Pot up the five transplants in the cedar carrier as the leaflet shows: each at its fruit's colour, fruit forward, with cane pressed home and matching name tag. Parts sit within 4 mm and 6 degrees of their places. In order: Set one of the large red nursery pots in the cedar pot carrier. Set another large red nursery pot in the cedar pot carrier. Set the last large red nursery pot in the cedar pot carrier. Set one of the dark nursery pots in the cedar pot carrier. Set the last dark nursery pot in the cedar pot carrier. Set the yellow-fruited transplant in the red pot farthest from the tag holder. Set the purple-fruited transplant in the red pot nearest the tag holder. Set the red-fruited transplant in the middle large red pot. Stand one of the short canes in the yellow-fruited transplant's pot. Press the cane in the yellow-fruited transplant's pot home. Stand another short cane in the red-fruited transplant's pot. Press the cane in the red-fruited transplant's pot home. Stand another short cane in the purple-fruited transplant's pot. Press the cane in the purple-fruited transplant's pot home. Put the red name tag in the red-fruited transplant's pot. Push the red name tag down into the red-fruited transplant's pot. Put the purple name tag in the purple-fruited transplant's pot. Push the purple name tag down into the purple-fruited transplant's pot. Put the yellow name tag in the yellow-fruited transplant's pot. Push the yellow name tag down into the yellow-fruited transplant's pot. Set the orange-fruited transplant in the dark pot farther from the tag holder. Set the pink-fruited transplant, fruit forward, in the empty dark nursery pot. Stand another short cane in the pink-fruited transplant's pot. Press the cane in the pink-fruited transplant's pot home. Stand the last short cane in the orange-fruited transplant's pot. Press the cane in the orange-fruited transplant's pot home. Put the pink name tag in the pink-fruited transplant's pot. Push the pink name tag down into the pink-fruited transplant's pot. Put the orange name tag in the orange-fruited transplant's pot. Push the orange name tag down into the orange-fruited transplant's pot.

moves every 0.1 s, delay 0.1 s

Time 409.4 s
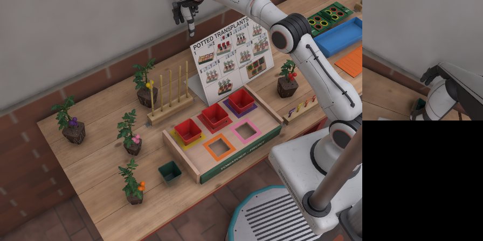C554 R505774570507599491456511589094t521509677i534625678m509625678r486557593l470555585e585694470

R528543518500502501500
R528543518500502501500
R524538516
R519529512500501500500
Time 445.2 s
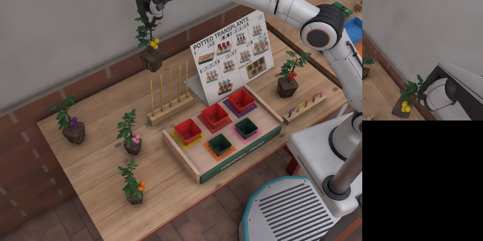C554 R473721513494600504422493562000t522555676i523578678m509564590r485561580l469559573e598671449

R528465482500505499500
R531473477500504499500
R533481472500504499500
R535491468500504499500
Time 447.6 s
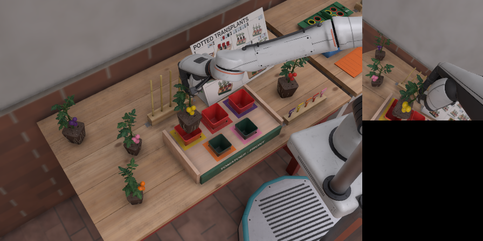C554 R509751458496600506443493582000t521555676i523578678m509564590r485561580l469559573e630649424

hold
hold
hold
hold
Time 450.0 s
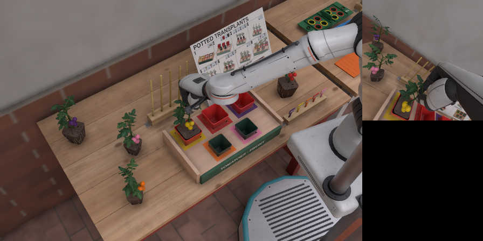C554 R509773457497600506450493586000t522555676i523578678m509564590r485561579l469559573e618653424

hold
R501498500
hold
R501499500
R500501499500499500500
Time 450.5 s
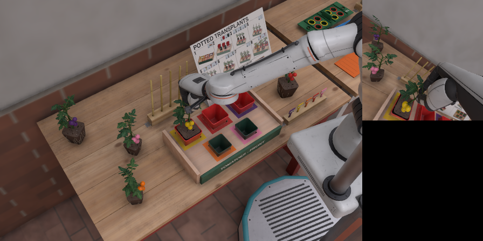C554 R509773458497600506450493586000t522555676i523578678m509564590r485561579l469559573e618653424

R500501499
R501501500500499500500
R501501500
R501503500t501507498i501493498
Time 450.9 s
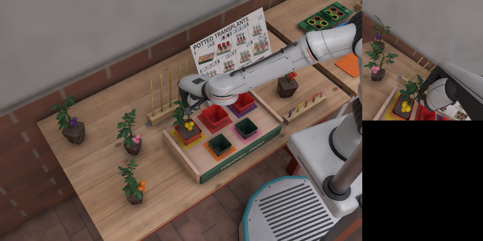C554 R508774458497600506448493585000t522555676i523578678m509564590r485561579l469559573e617654424

Rt500502499i500498499
Rt500499500i500501500
Rt500499500
Rt500499500i500502500
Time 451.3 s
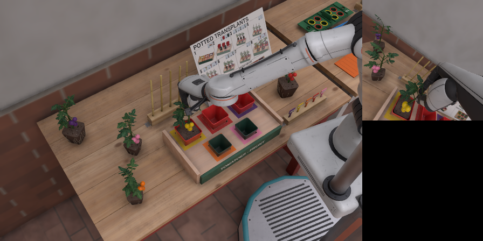C554 R508775457497600506448493585000t521553677i523580678m509564590r485561579l469559573e617654424

Rt500498500i499503500
Rt500495500i499506500m500499502r500499502l500499502
Rt500489500i498511500m500499507r500500505l500500504
Rt500485500i499514500m500499505r500497508l501498507
Rt500487500i499513500m500499510r500499504l501499504
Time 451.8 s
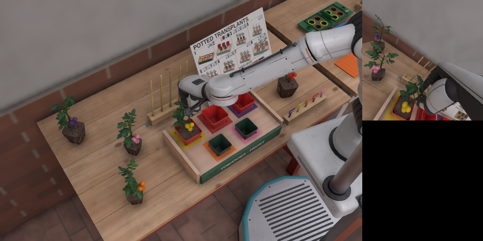C554 R508775457497600506448493585006t521547677i522586678m509563593r486560582l468559575e617654424

Rt500492500r500496506l502497505
Rm499500507r500497505l501498504
Rl501498504
Rm500500502r500500503l500500503
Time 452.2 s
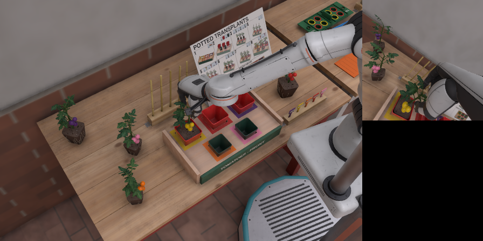C554 R508775457497600506448493585025t521534677i521599678m509561603r486556591l470555582e617654424

Rr500501502
hold
Rm500501501
Rl501500500
hold
R501497500
R502487500
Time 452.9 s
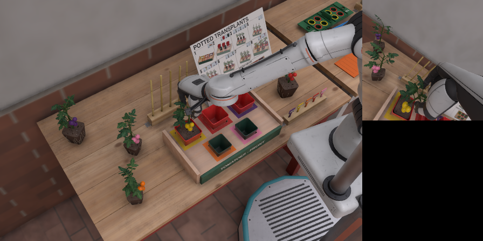C554 R508775457497600506448493585026t521534677i521600678m509562605r486557593l470555585e617654424

R502474500
R501464500
R501461503500499500500t500499500i500501500
R499462514500497500500
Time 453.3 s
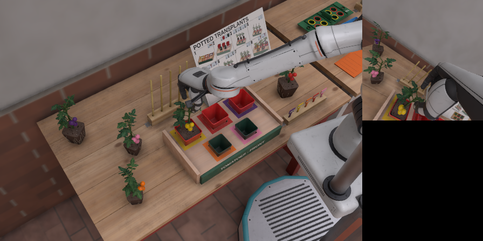C554 R508763457496600506448493585026t521534677i521600678m509562605r486557593l470555585e622652424

R497467527500494500500
R495477539500492500500
R495489546500491500500
R494501547500491500500
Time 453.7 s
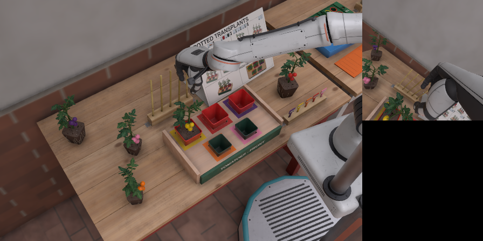C554 R507752468496600506441493581027t521533677i521601678m509562605r486557593l470555585e627650426

R495510542500492501500
R497513532501494501500
R499511521501495501500
R500506510
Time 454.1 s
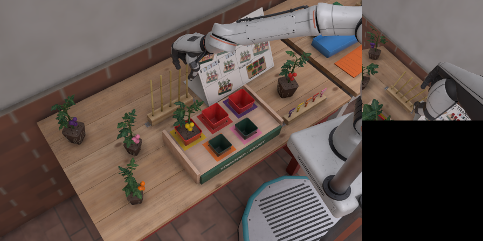C554 R504756487496600504431494572027t521533677i521601678m509562605r486557593l470555585e623652432

hold
hold
hold
hold
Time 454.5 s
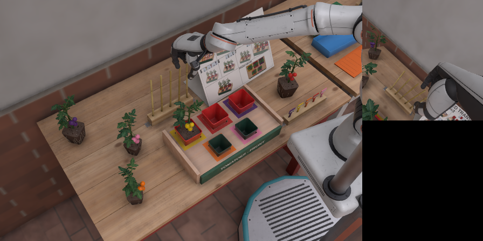C554 R504757488495600505430493571027t521533677i521601678m509562605r486557593l470555585e622652433

hold
B499502500
B498507500
B496515500
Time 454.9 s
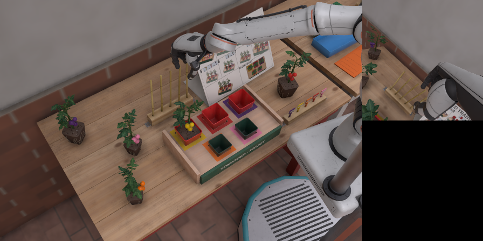C554 R503757488495600505430493571027t521533677i521601678m509562605r486557593l470555585e622652433

B493524500
B490532500
B488539500
B487545500
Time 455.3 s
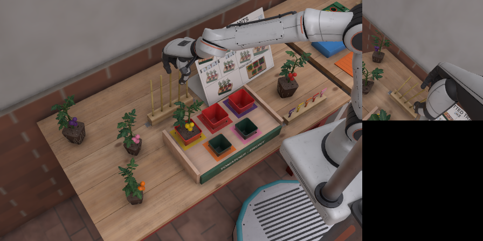C554 R495757482495600505430493571027t521533677i521601678m509562605r486557593l470555585e614652427

B485550501
B483555501
B482560500
B481564500
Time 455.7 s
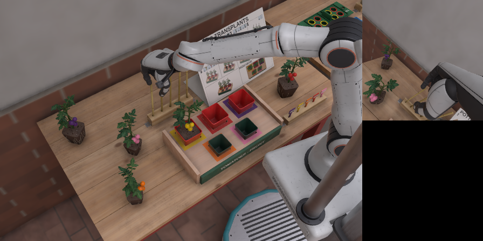C554 R475757466495600505430493571027t521533677i521601678m509562605r486557593l470555585e596652413

B480566500
B480566501
B480567501
B481565500
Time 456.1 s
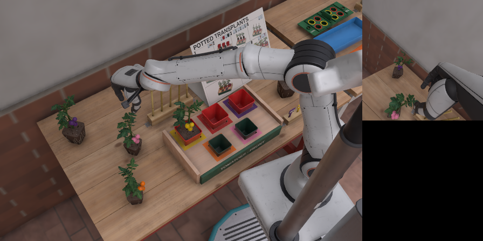C554 R454757449495600505430493571027t521533677i521601678m509562605r486557593l470555585e573652394

B481563500
B481561500
B482558500
B484553501
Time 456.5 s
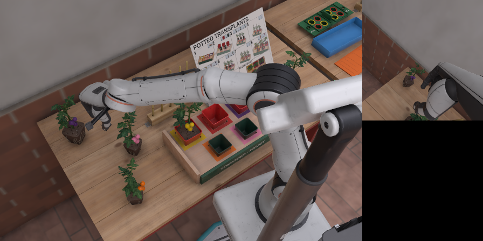C554 R428757428495600505430493571027t521533677i521601678m509562605r486557593l470555585e550652376

B486547501
B488540500
B490534500
B492527500
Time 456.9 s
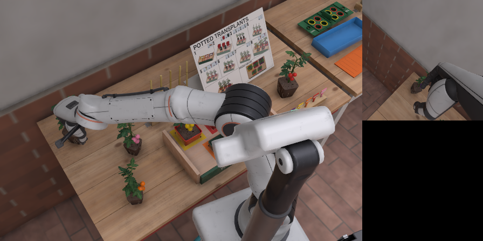C554 R413757417495600505430493571027t521533677i521601678m509562605r486557593l470555585e533652362

B494519500
B497510500
hold
hold
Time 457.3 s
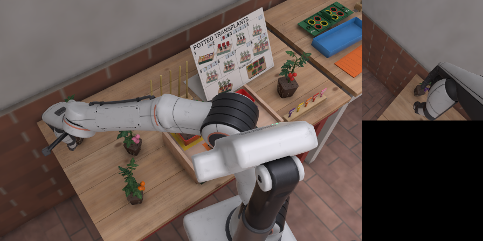C554 R406757411495600505430493571027t521533677i521601678m509562605r486557593l470555585e526652356

hold
hold
R499496511500498500500
R498492525500495500500
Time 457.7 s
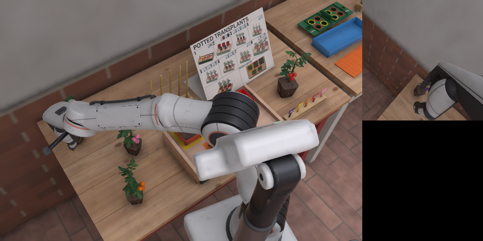C554 R406757411495600505430493571027t521533677i521601678m509562605r486557593l470555585e525652356

R497490537500492500500
R496490543500491501500
R495491547500491501500
R495492549501491501500
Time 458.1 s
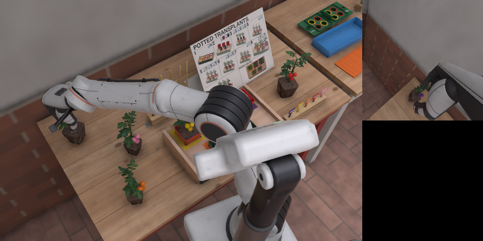C554 R404753428495600504422494562027t521533677i521601678m509562605r486557593l470555585e523654362

R495494550501490501500
R495496549500490501500
R495499549500490501500
R495502549501490501500
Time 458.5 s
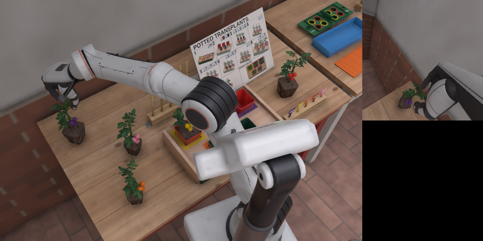C554 R400751449495600503413494549027t521533677i521601678m509562605r486557593l470555585e516661374

R495504548501491501500
R495506547500491502500
R496509545500491502500
R496510542500492501500
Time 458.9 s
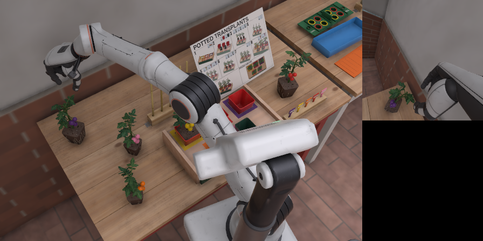C554 R397754470495600502406494535027t521533677i521601678m509562605r486557593l470555585e509674390

R497508532500494501500
R498506522501496502500
R500502511501498502500
hold
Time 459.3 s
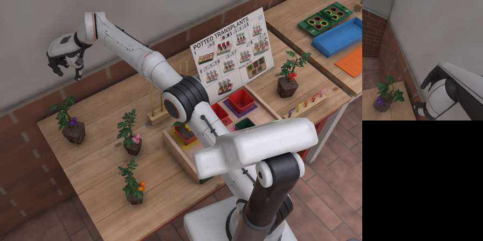C554 R395758483494600502404493526027t521533677i521601678m509562605r486557593l470555585e504691402

hold
hold
R502499499500500500500
hold
hold
